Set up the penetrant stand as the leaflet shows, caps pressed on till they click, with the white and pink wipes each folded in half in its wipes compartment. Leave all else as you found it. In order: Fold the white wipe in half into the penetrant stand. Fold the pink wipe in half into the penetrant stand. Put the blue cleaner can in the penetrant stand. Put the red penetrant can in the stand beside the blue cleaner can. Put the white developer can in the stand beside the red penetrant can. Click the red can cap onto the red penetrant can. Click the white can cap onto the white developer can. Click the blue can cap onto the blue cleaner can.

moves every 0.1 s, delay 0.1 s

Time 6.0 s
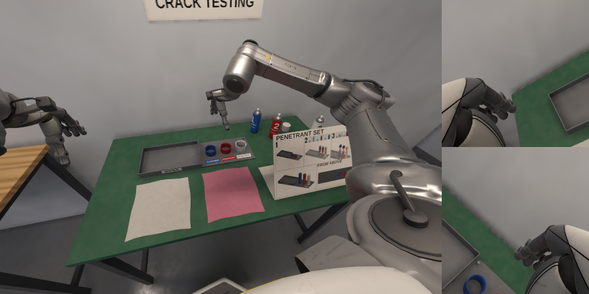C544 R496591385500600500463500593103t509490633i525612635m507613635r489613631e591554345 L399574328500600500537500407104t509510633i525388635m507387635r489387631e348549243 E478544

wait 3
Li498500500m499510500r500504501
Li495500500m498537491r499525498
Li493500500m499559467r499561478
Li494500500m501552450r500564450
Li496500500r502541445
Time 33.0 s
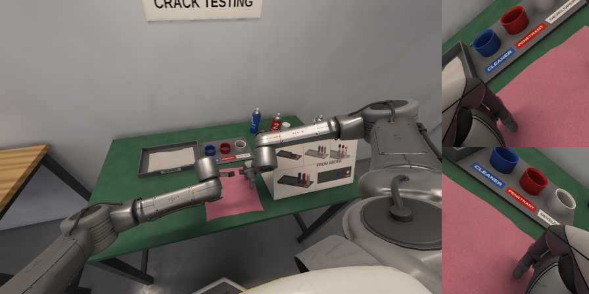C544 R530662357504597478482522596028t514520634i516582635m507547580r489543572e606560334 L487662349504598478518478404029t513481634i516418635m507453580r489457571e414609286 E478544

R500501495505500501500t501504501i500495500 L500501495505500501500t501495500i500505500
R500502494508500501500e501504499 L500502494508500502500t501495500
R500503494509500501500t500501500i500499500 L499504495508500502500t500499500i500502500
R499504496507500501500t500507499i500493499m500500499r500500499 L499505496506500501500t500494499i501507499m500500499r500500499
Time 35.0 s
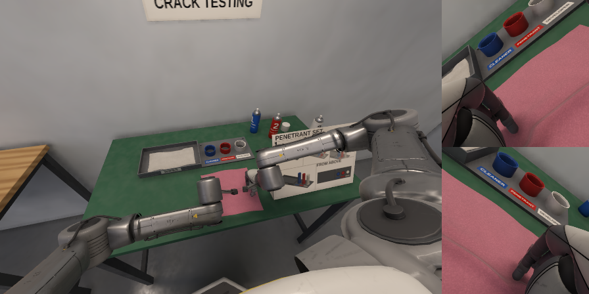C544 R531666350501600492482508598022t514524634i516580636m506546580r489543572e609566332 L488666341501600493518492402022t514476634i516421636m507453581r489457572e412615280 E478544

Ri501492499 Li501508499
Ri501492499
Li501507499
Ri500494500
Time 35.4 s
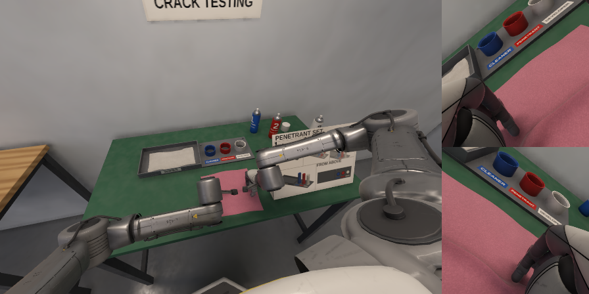C544 R531666350501600492482508598020t514524634i517576635m506546580r489543572e609566332 L488666341501600492518492402020t514476634i516425635m507453581r489457572e412615280 E478544

Li500504499
Ri500496500
Li500502500
Ri500497499 Li500501500
L500500498t500501500i500499500
Ri500498499 L501498499500500498500t500502500i500497500
L502495499500500495500
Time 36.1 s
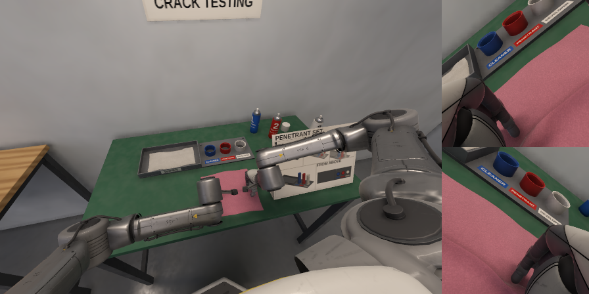C544 R531666350501600492482508598020t514524634i516574635m506546580r489543572e609566332 L488666341501600492518492402020t514476634i516426635m507453581r489457572e412615280 E478544

Ri500499500 L505494500501500491500i500496500
L509496502502500489500
L511498502502500490500e498504495
Rt500499500i500501500 L510500502502500492500e500503497
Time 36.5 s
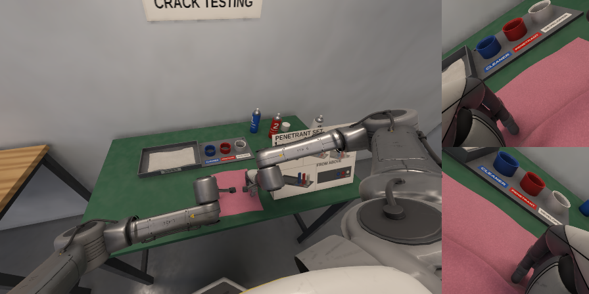C544 R531666350501600492482508598020t514524634i516575635m506547580r489543572e609566332 L491664342513599493517491402023t514477634i517422635m507453581r489457572e410617278 E478544

R501499498501500500500t500498500i500502500 L507502500502500495500
R501497497502500500500i500503500 L505502497503500498500
R500497497503500500500t500499500i500503500 L502501496504499500500
R499499498503500501500t500502500i500499500 L500500497503499501500t500498500
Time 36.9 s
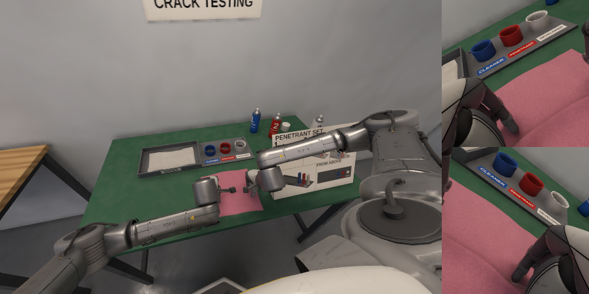C544 R532665349501600493482507598022t514523634i517577635m506547580r489543572e610566331 L495665342520598496516493402024t514477634i517422635m507453581r489457572e410619276 E478544

R499500500504500501500t501505500i500496500 L499500500503499501500t501495500i500503500
R499500501504500500500 L499501502503500500500
R499501501503500500500t501504500i500496500 L499501502503500500500t501496500
R499501501503500501500t501504500i500496500 L499501503503499501500t501497500i500503500
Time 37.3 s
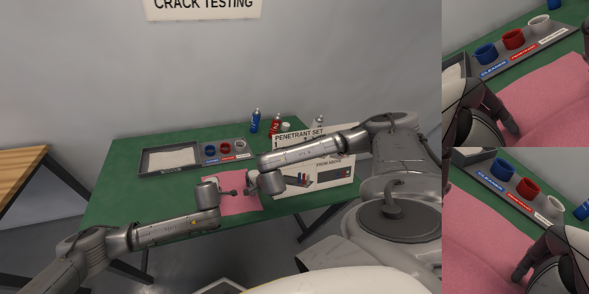C544 R531665350500600498482501598018t515527634i517575635m506546580r489543572e610567331 L495666343519598501518497402019t515473634i517424635m507453581r489457572e411620275 E478544

R499500501i499496500 L499500503t501497500
R499499501502500500500t500503500i499495500 L499500502501500500500t500497500i499503500
R499499501t501503500i500495500 L499499501t500497500i499503500
Rt500503500i500495500 Lt501497500i500503500
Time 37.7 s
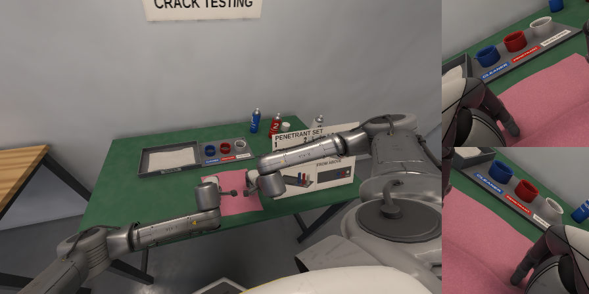C544 R531666351499600502482498598012t515530634i516571636m506546580r489543572e610568331 L495666344518598504518500402014t515470634i517426635m507453581r489457572e411620275 E478544

Rt501503500i501494500 Lt500497500i500504500
Rt500503500i500495500 Lt500497500i500504500
Rt501503500i501494500 Lt500497500
R500499498501500500500t500503500i500494500 Lt500497500i500504500
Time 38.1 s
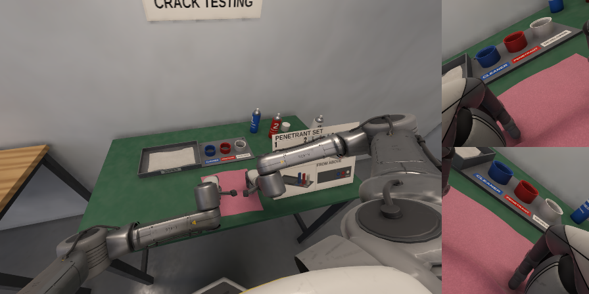C544 R531666351499600502482498598005t516534634i517564636m506547580r489543572e610568331 L495666345519598504518500402009t516467634i516430635m507453581r489457572e411620275 E478544

Rt501504500i501494500 Lt500497500i500504500
Ri501494500 L500499499501500500500t500497500i500504500
Rt501504500i501494499 Lt500497500i500504500
Rt501504501i501494499 Lt500497500i500504500
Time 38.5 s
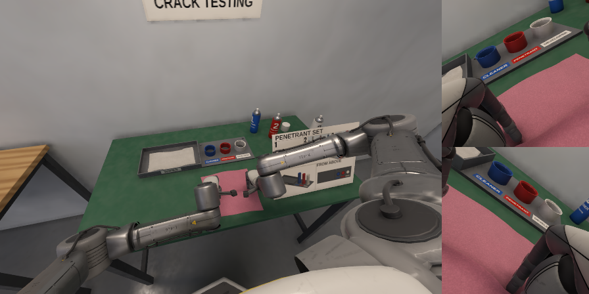C544 R531666351499600503482497598000t516538634i518558636m506547580r489543572e610569330 L495666345519598504518501402003t516463634i517435635m507453581r489457572e411620275 E478544

Lt501497500i501504500
Rt501505500 Lt501497500i501505500
Rt501507499 Lt501497500i501504500
Rt501508498i501493498 Lt500497500i500505500
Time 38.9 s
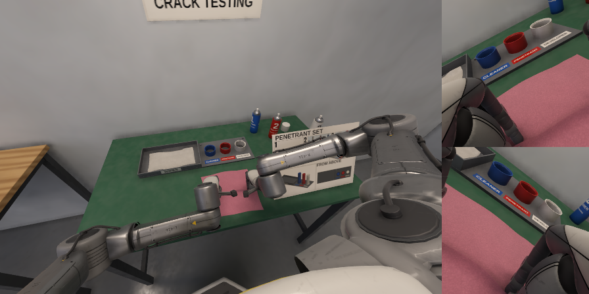C544 R531666351499600503482497598000t517539635i518555635m506547580r489543572e610569331 L495666345518598505518501402000t517460634i518439635m507453581r489457572e411620275 E478544

Rt502520493i503481492m501500498r500500497 Lt500497500i500505500
Rt504531486i506470484m501500496 Lt500496500i500505499
Rt505535483i507465480r500500497 Lt501495500i501506499
Rt505535483m500500496r500500497 Lt501494500
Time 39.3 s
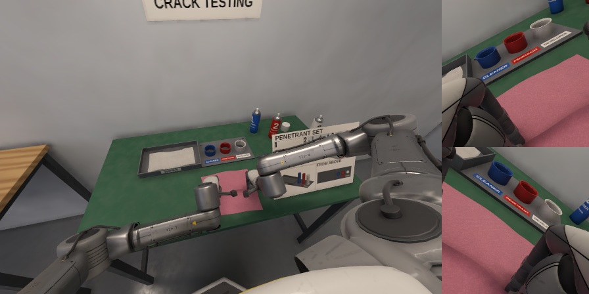C544 R531666351499600503482497598000t517541635i518555636m507547578r489543569e610569331 L495666345519598505518501402000t517459635i518443636m507453581r489457572e411620275 E478544

R499496499t505535483i507466481m500500497r500500497 L499496499t501496499i501505499
R499487499t505535483m500500497r500500497 L499487499t502483493i503518493m500500497r500500498
R500479499t505535483m500500497r500500497 L499479498t504471487i506530486r500500497e498492508
R500476499t504535483m500500497r500501497 L500476498t504464482i507535481m500500496r500500497e498490509
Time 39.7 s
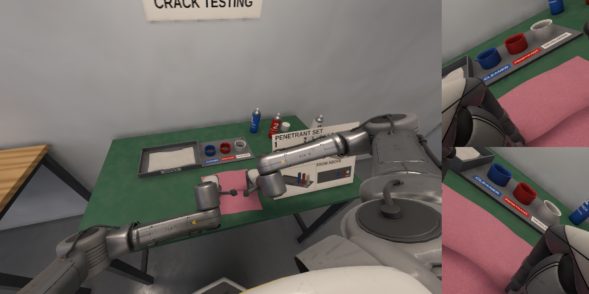C544 R531664351499600503482497598000t517541635i518554635m507547574r489543566e610567330 L495664345519598504518501402000t517458635i518443636m507453580r489457571e411619275 E478544

R499480498t504535483m500500497r500501497 L500479498t505464483m500500497r500500497e499492508
R499488498t504535483m500500497r500501497 L500488499t505464483m500500497r500500497
Rt504535483m500501497r500501498 L499496499t505464483m500500497r500500497
Rt504535483 Lt505464483m500500497r500500497
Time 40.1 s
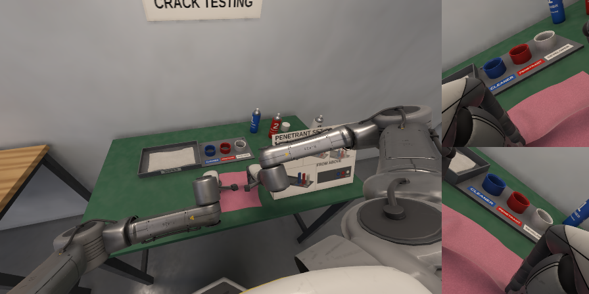C544 R531656351499600503482497598000t517541635i518554635m507547570r489544562e612562330 L495656345519598505518501402000t517458635i518444636m507453576r489456567e410616278 E478544

Rt504535483m500501499r500502499 Lt505464483m500500497r500499497
Rt504535483m500501499 Lt505464483m500500497r500499497
Rt504535483 Lt505464483m500500497r500499497
Rt504535483 Lt505464483m500500497
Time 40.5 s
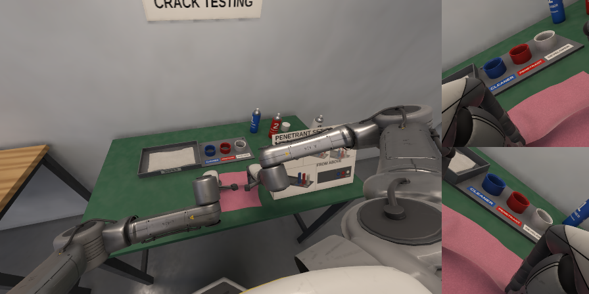C544 R531656351499600503482497598000t517541635i518554635m507548568r489546561e612562330 L495656345519598505518501402000t517458635i518444636m507453572r489456563e410616278 E478544

Rt504535483 Lt505464483m500499497r500499498
Rt504535483 L499500499t505464483
Rt504535483 Lt505464483r500498499
Rt504535483 Lt505464483
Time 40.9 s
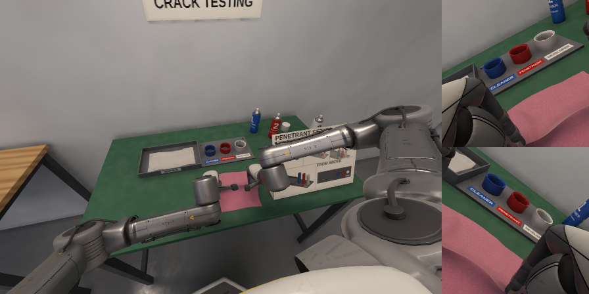C544 R531656351499600503482497598000t517541635i518554635m507549567r489547560e612562330 L495656345519598505518501402000t517458635i518444636m507452568r489455561e410616278 E478544

Rt504535483 Lt505464483
Rt504535483 Lt505464483
Rt504535483 Lt505464483
Rt504535483 Lt505464483
Rt504535483 Lt505464483
Rt504535483 Lt505464483
Rt504535483 Lt505464483
Rt504535483 Lt505464483
Rt504535483 Lt505464483
Rt504535483 Lt505464483
Rt504535483 Lt505464483
Rt504535483 Lt505464483
Rt504535483 Lt505464483
Rt504535483 Lt505464483
Rt504535483 Lt505464483
Rt504535483 Lt505464483
Rt504535483 Lt505464483
Rt504535483 Lt505464483
Rt504535483 Lt505464483
Rt504535483 Lt505464483
R500500499t504535483 Lt505464483
R500502499t504535483 L500502498t505464483
R499505498t504535483 L500506497t505464483
R499510496t504535483 L500510497t505464483
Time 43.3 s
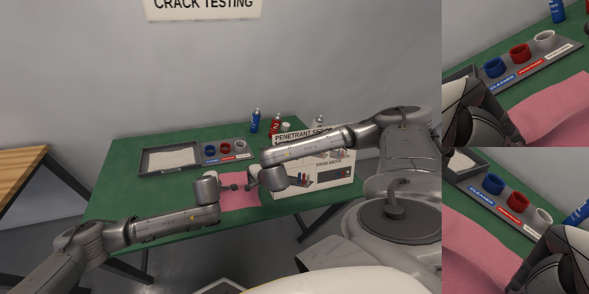C544 R531656351499600503482497598000t517541635i518554635m507549567r489547560e612562330 L495657344519598504518501402000t517458635i518444636m507452568r489453560e410617278 E478544

R500513496t504532485i506469483m500500501 L500513497t504467484i506531483
R500512496t501516493i502488494m500499504r500498503 L500513496t501484492i502514493m500501504r500502504
R500510496t498492499i499514501m500498508r500497507 L500511496t498508498i499488500m500500507r500501505
R500507498498500500500t497480500i499521500m500499507r500498507 L499507497499500500500t497520499i499476500m500501511r500504508
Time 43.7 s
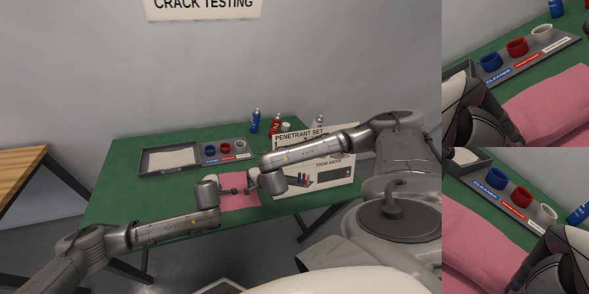C544 R531662350499600503482497598000t517541635i518554635m507548569r489546561e611566330 L495662344518598504518501402000t517458635i518444636m507452569r489454561e411619276 E478544

R499504499496500499500t496477500i498528500r500499506 L499503499498500499500t496523500i498474500r500502508
R499501500496500499500t498484500i499519500m500500502r500500505 L499501500497500499500t497517501i499482500m500501504
R499499500496500499500t499495500i499508500m500500502 L499500499496501500500t499506500i499494500m500500502
R499498499496500499500m500500505 L498498499496501500500i500501500
